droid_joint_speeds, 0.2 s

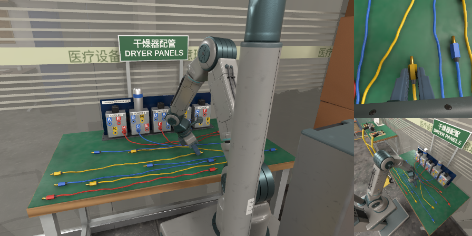R joints 6 28 12 119 -47 51 138, 478 -83 20, -6 -50 -87, -99 13 -1, 14. Torso joints 434. Camera -305 373 535, 85 -38 -36, -41 -91 1

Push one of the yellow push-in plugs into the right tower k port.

[0.14, -0.19, 0.14, 0.01, -0.18, -0.08, -0.55, 1.00, 0.001]
